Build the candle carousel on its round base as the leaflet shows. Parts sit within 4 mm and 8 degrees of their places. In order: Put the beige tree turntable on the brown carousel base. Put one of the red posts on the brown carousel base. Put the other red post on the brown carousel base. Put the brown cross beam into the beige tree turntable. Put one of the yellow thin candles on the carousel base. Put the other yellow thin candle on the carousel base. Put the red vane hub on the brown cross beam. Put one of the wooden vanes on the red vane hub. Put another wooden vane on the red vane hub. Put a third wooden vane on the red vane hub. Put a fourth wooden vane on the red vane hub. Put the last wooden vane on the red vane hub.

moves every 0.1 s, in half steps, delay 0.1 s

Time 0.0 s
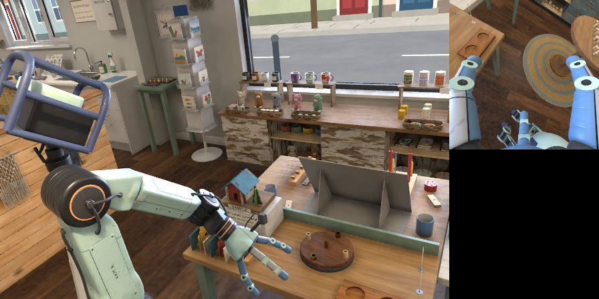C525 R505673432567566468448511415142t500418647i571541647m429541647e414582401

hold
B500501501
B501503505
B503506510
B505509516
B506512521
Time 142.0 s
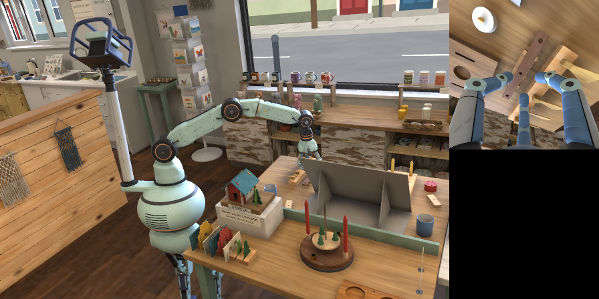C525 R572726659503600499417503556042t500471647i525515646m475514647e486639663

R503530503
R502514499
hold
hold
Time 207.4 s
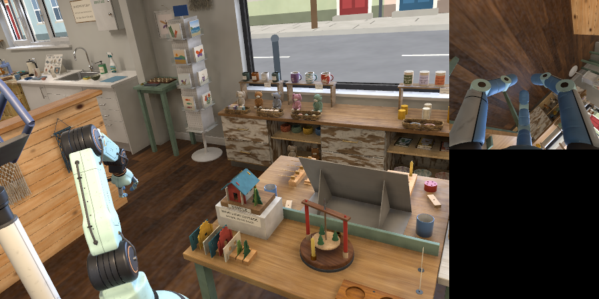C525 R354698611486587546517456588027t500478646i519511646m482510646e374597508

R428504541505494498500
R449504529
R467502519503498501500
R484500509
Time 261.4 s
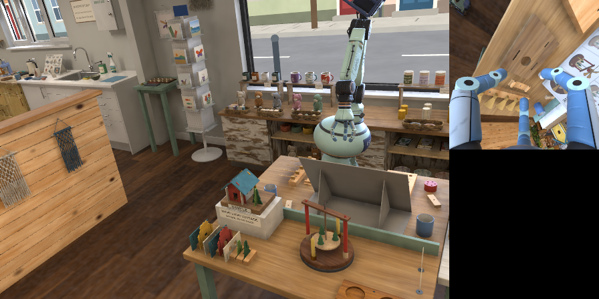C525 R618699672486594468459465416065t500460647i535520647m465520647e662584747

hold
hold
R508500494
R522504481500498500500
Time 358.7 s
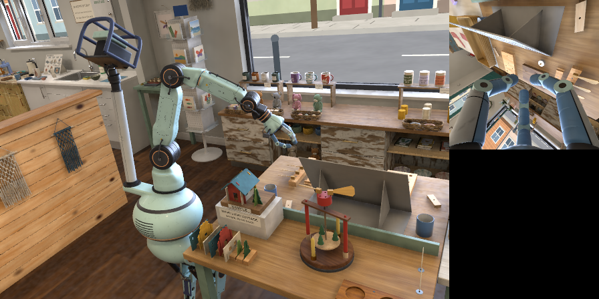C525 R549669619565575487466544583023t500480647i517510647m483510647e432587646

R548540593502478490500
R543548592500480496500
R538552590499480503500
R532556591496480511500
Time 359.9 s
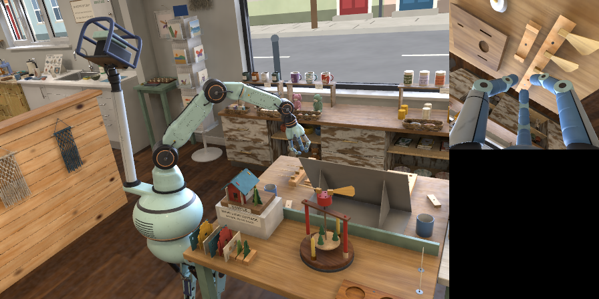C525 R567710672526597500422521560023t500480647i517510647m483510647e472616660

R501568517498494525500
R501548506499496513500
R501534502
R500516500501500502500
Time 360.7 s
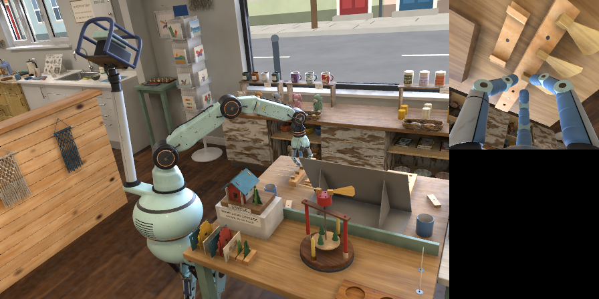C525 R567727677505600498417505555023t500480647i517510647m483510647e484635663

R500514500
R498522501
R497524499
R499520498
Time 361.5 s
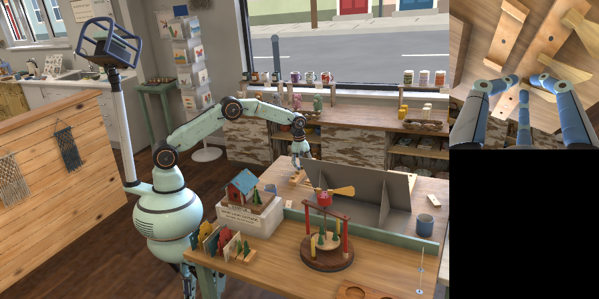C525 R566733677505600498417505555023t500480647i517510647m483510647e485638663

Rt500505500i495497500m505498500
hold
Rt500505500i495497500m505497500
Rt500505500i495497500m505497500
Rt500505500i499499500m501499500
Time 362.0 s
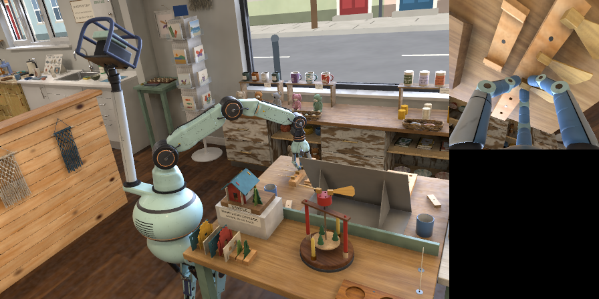C525 R566733677505600498417505555014t500485647i513508647m487508647e485638663

Rt500501499i497498498m503498498
Rt500504497i492496495m508496495
Rm508496496
Ri493498497m507497497
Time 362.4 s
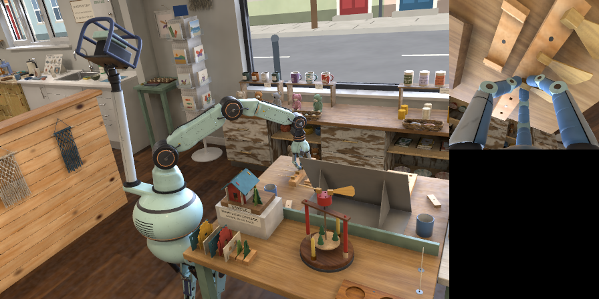C525 R566733677505600498417505555011t500487646i512506647m487507647e485638663

hold
hold
R502496499503500501500t500503499
R504490498504500505500
R502482499
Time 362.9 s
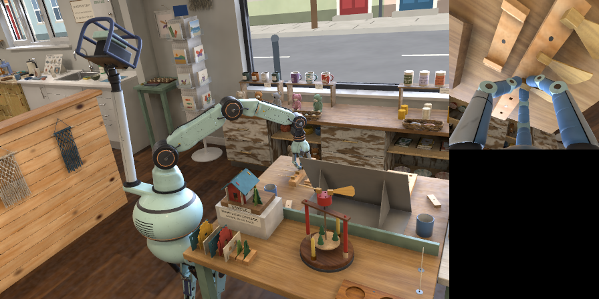C525 R567733677504600499417504555010t500487646i512506647m488506647e485638663

R500474500
R500466500
R498464496
R495454489
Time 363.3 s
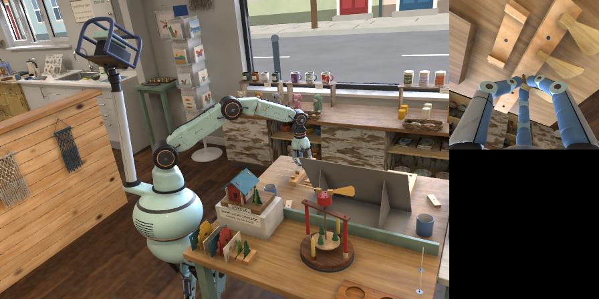C525 R567727676503600500417502555010t500488646i512506647m488506647e484636662

R490440478499498503500
R481426462
R475418450499498503500
R471416440m508498497
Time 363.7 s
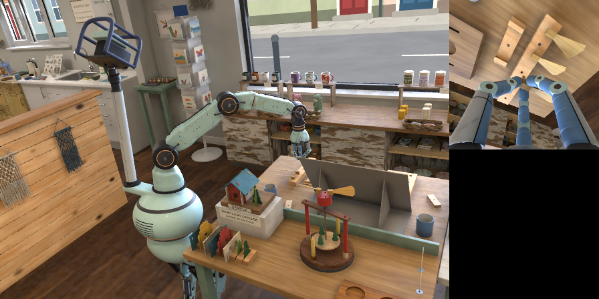C525 R564715672502600499416502555010t500488646i512506647m488506647e481628660

R468416438498498501500
R469418435496496502500
R468420433497496503500
R467422431
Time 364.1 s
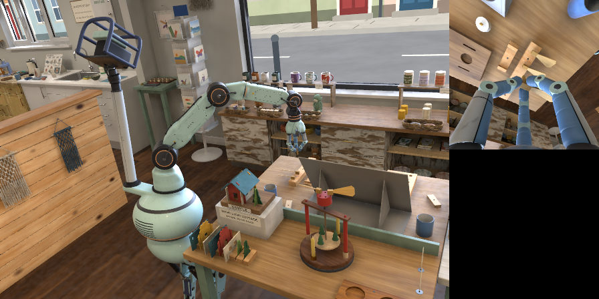C525 R559698660502600499416502553010t500488646i512506647m488507647e472615653

R467420431497498503500
R466422432
R468426433497498503500
R472438442
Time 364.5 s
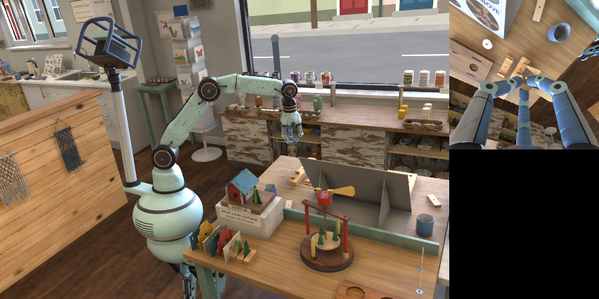C525 R550679643500600497414502552010t500488646i512506647m488507647e464606647

R477450453499498503500
R485464467
R491478480
R496490491
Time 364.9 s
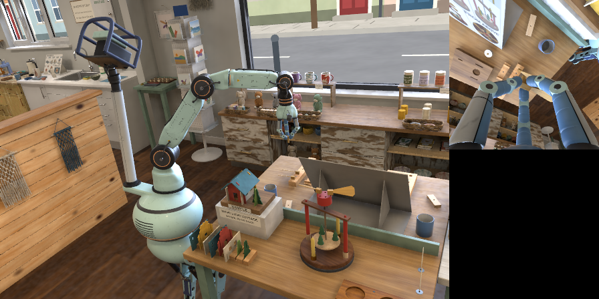C525 R545668633499600496414501551010t500488646i512506647m488507647e460602644

hold
hold
hold
B498501501
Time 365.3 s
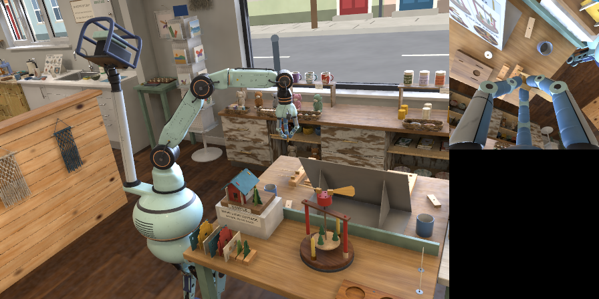C525 R545666631499600496414501551010t500488646i512506647m488507647e460602643

B493503506
B486505512
B479508518
B472510524
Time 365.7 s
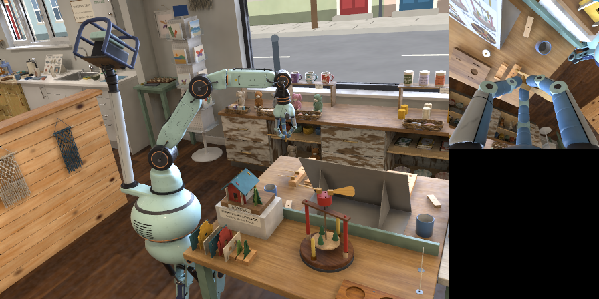C525 R542666632499600496413501548010t500488646i512506647m488507647e457602642

B466513530
B460515535
Rt500501499i493499497m508498496 B454516539
B448518544
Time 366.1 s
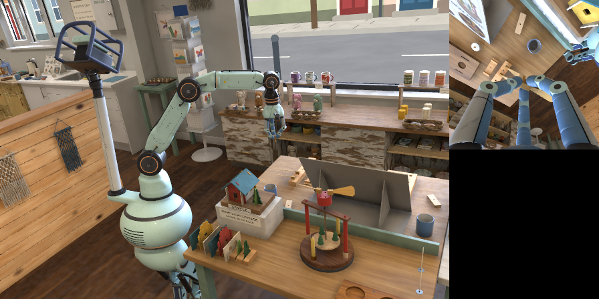C525 R531666635499600496409501541010t500488646i512506647m488507647e445602638

B444519548
B441520551
B437521554
B435522556
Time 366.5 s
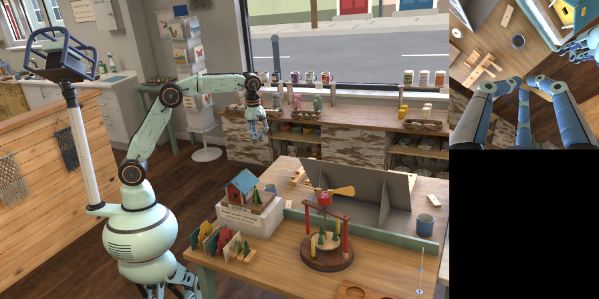C525 R508666637500600496403501526011t500487646i512507647m488507647e426602628

B434523557
B432523558
B433522557
B434522556
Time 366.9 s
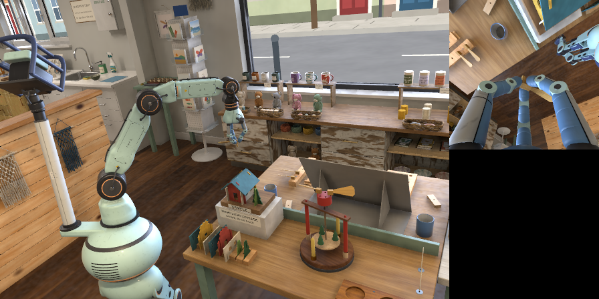C525 R484666635501600496400501508011t500487646i512507647m488507647e405602612

B436522555
B439521553
B441520550
B445519547
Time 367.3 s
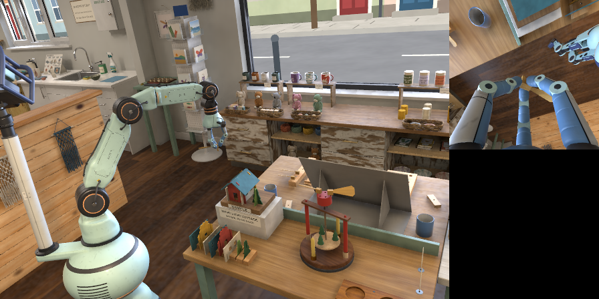C525 R462666630501600496400501492011t500487646i512507647m488507647e387602594

B450518543
B455516539
B460514535
B467512529
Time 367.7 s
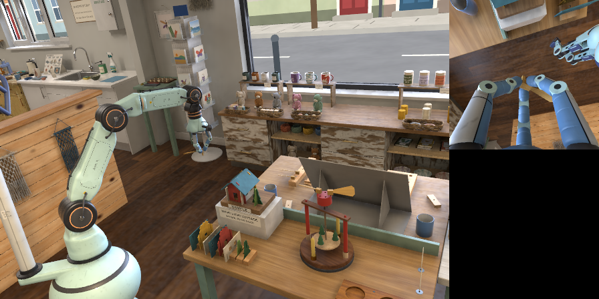C525 R446666623502600496402501479011t500487646i512507647m488507647e376602577

B473510524
B480508518
Ri492499497 B487505511
B494502505
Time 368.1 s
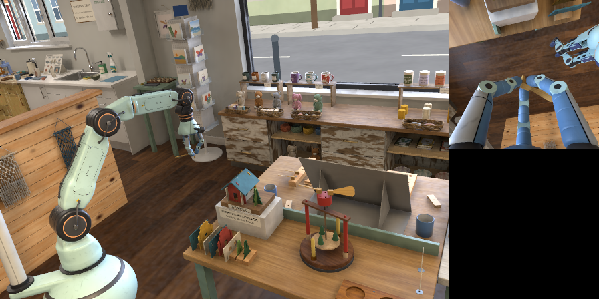C525 R439666619502600496404501473011t500487646i512507647m488507647e371602567

hold
R501502502
hold
hold
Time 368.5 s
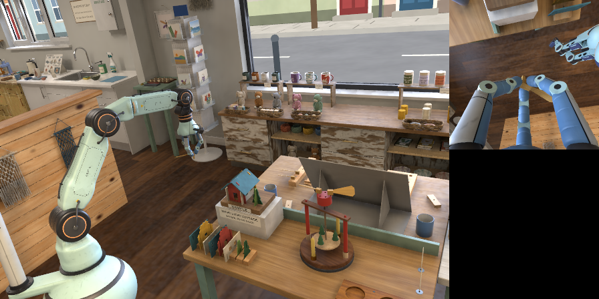C525 R438666619502600496404501472011t500487646i512507647m488507647e370602566

hold
B498499501
Rt500501500 B493496503
B487493506
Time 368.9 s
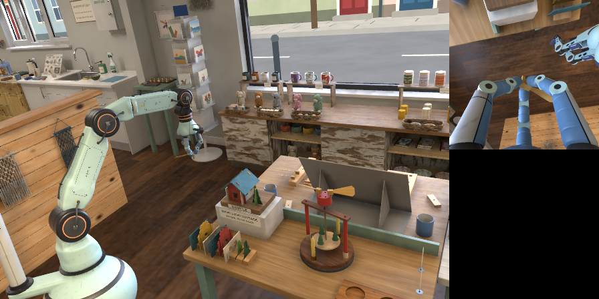C525 R438666619502600496404501472011t500487646i512507647m488507647e370602566

B480491509
B474488512
B469485515
B464482517
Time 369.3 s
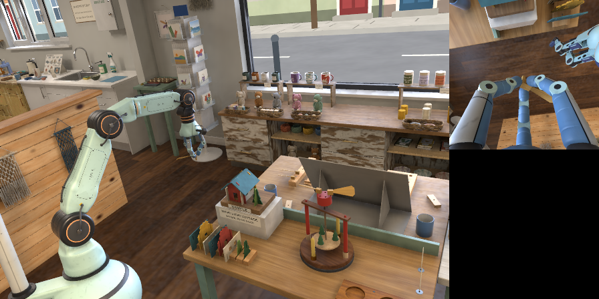C525 R441666614502600496405501469011t500487646i512507647m488507647e375602560

B459480519
B455478521
B451475524
B447473525
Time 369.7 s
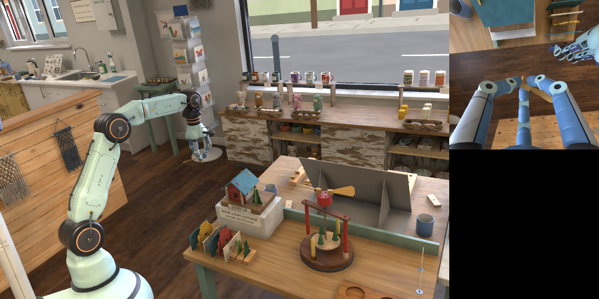C525 R449666605503600496407501463011t500487646i512507647m488507647e385602547

B444472526
B441470528
B439469529
B437468530
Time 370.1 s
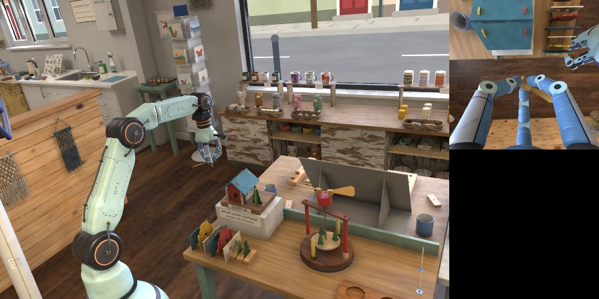C525 R460666593503600497410501456011t500487646i512507647m488507647e401602531

B436467530
B435467531
B435467531
B437468530
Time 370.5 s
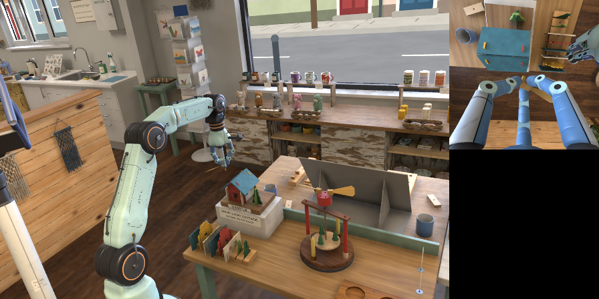C525 R475666581503600497415501448011t500487646i512507647m488507647e421602513

B437468530
B438469530
B441470528
B444471526
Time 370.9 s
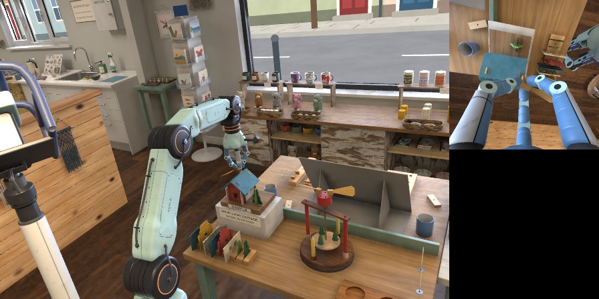C525 R490666570503600497420501440011t500487646i512507647m488507647e442602498

B448473525
B451476524
B454478522
B459480519
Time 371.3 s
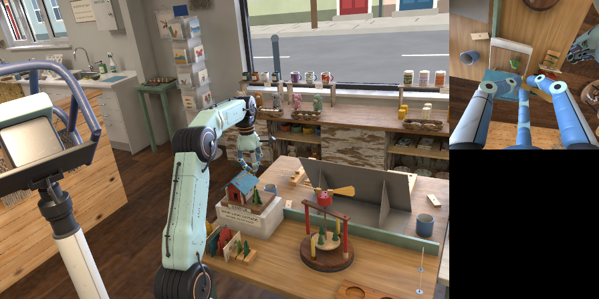C525 R502666563503600498425501434011t500487646i512507647m488507647e461602487

B464482517
B469484514
B474487512
B480491510
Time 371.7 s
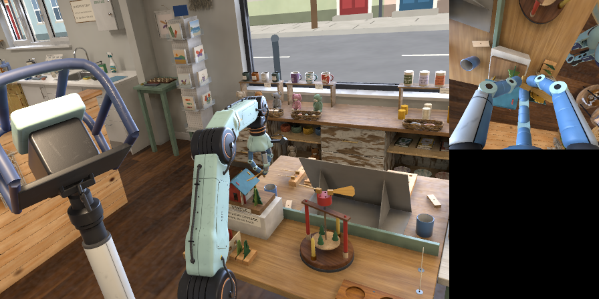C525 R511666559503600498428501431011t500487646i512507647m488507647e475602480

B486494507
B492496503
hold
hold
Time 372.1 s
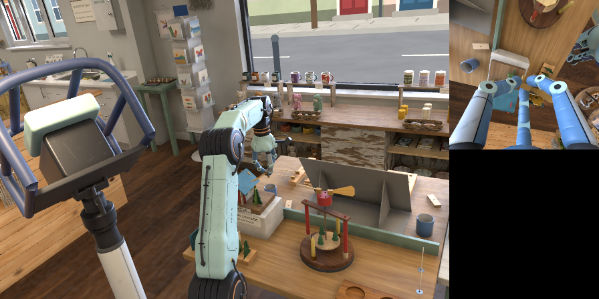C525 R514666557503600498429501429011t500487646i512507647m488507647e481602477

hold
hold
hold
hold
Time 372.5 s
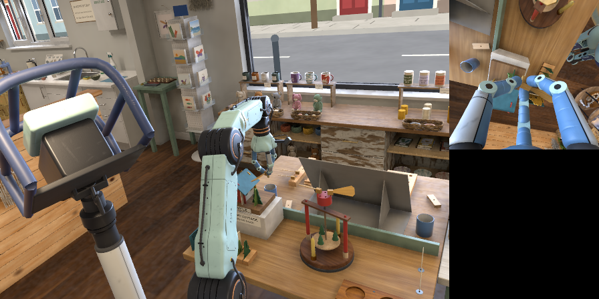C525 R514666557504600498429501429011t500487646i512507647m488507647e481602478

hold
R509498491500502500500
R522494481500504500500
R539488465500506500500m507499497
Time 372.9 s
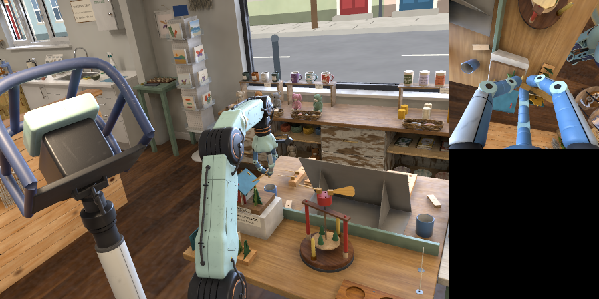C525 R516666556504600498428501430011t500487646i512507647m488507647e481601477

R553486452499510498500
R567482440499516498500
R577480433497522499500
R582482429497524499500
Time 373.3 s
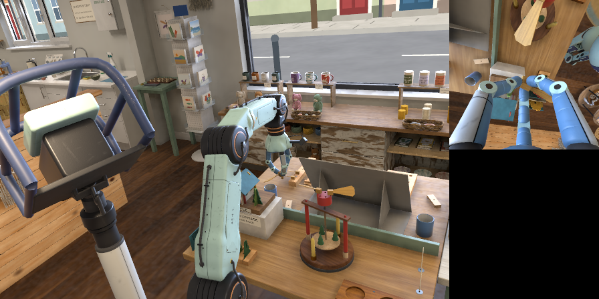C525 R528663544504600497422501438011t500487646i512507647m488507647e484598471

R584488428499524498500
R584496428498524496500
R577504433497520497500
R562522446497516499500
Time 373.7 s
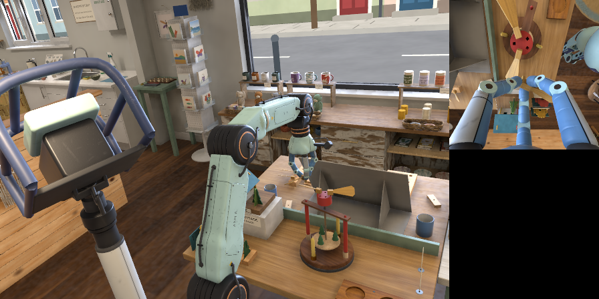C525 R545661531504600496413502451011t500487646i512507647m488507647e489595465

R541538464499510498500
R519538483499506498500
R505528496
R500516500
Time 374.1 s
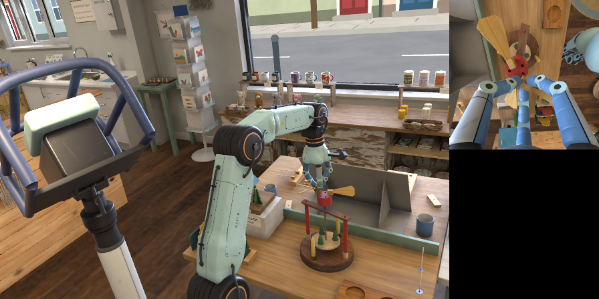C525 R554667522504600495409502459011t500487646i512507647m488507647e493595463

hold
hold
hold
R500502500
R502506499
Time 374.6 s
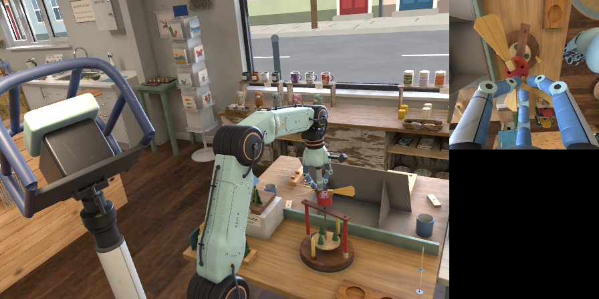C525 R554669522505600495409502459011t500487646i512507647m488507647e493595463

R502508499
R500510500
R500510500
R500510500
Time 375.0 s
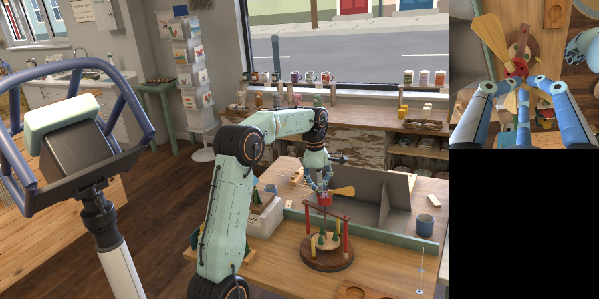C525 R555671522504600495409502459011t500487646i512507647m488507647e493596463

R502510499503500501500
R501510497
R501508497503500501500
R501508497503500501500
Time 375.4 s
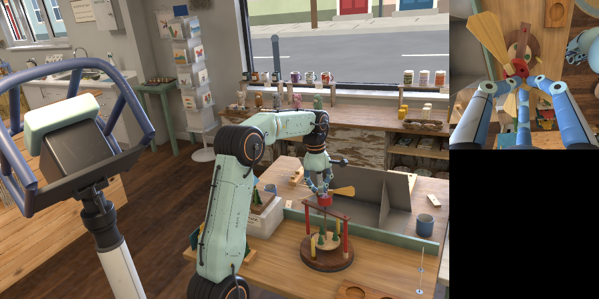C525 R555673522504600496409502459011t500487646i512507647m488507647e493596463

R501506497503500501500
hold
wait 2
Ri492498496
R498500501
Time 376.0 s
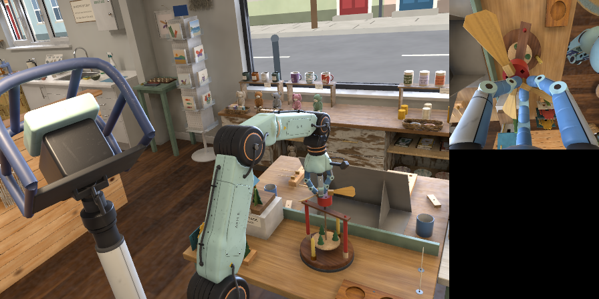C525 R555674521503600497409502459011t500487646i512507647m488507647e493595463

hold
hold
hold
Ri496499499m504499499
Rt500499500i499500500m501500500
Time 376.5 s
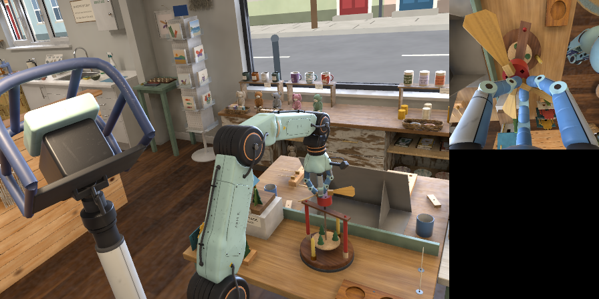C525 R555674521503600497409502459011t500487646i511507646m488507647e493595463

Rt500498500i502501500m498501500
Rt500496500i503502499m497502499
Rt500497500
Ri501501500m499501500
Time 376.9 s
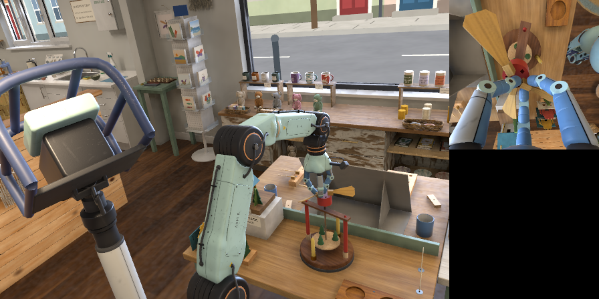C525 R555674521503600497409502459015t500485646i513508647m486508647e493595463

hold
Ri501500500
hold
Rt500499500
hold
R500494500
R500484500
R500474500502500499500t500498501i502501501m498501500
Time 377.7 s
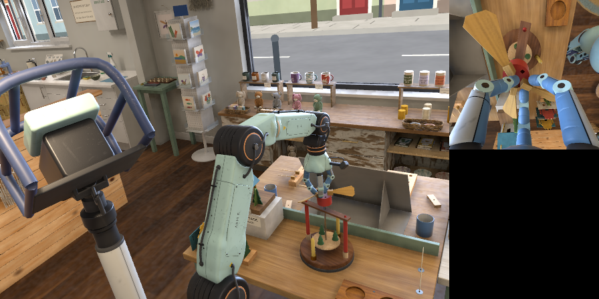C525 R555674521503600497409502459019t500482646i515509646m485509647e493595463

R500470500507502495500
R499470498515506489500t500498500i502501500
R497470497526510480500
R496472495535514476500
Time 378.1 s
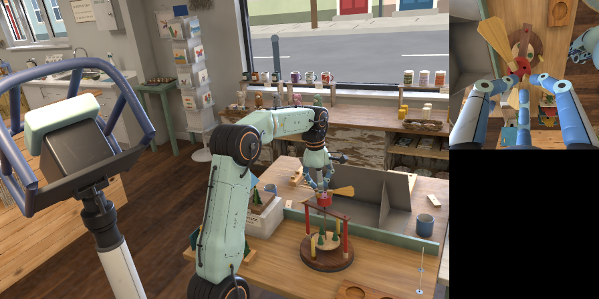C525 R555668522507600503408508461023t500481647i517509647m483510647e490593459

R495472493541516473500
R498474495542516472500
R497476497543514474500
R497476497542512477500
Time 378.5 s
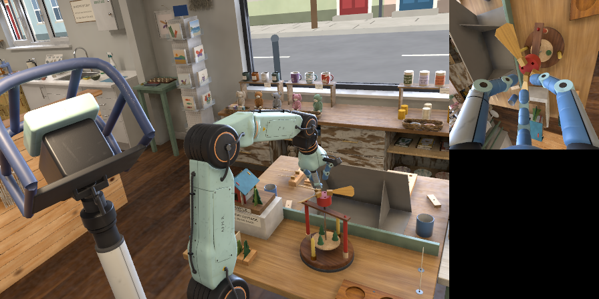C525 R555661521528591529409535478024t500480647i517510646m483510647e476585445

R497476497540512478500
R499478498534510483500
R499482498524506489500
R502488499513504494500
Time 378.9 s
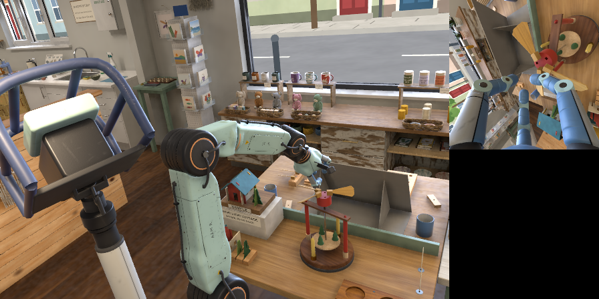C525 R554656521544574551415552498024t500480647i518510646m483510647e465583435

hold
hold
hold
B502501499
B505503497
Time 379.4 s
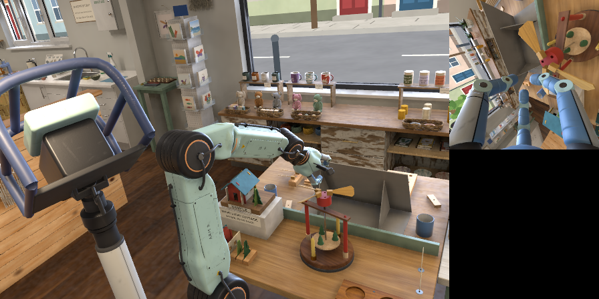C525 R555654521547570554416554503024t500480647i518510646m483510647e464583433

B511506495
B517509492
B524511489
B529514486
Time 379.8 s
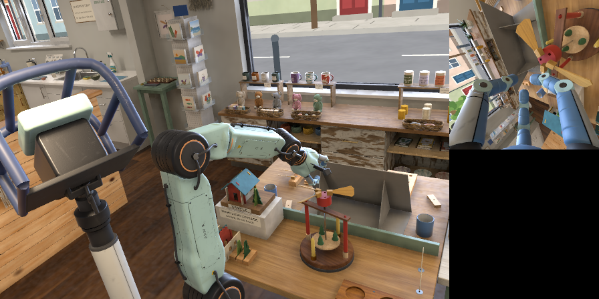C525 R552654521548570554416554504024t500480647i518510646m483510647e459583435

B534517484
B539519481
B544521479
B549524477
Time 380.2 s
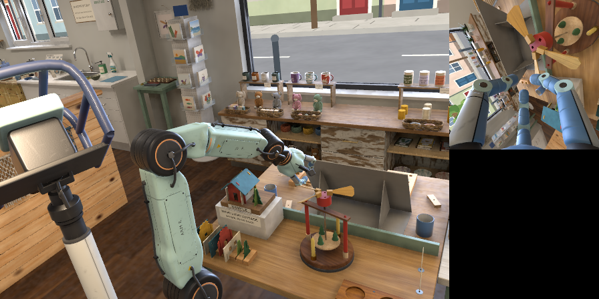C525 R542654523550570551416554508024t500480647i518510646m483510647e445583442

B552526475
B555526474
B559528472
B561529471
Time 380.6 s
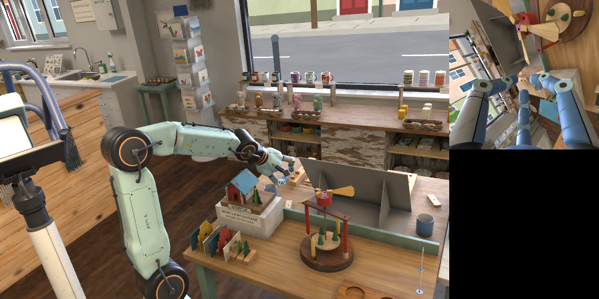C525 R525654527554570547417554514024t500480647i518510646m483510647e423583453

B563530470
B564531469
B565531469
B565531469
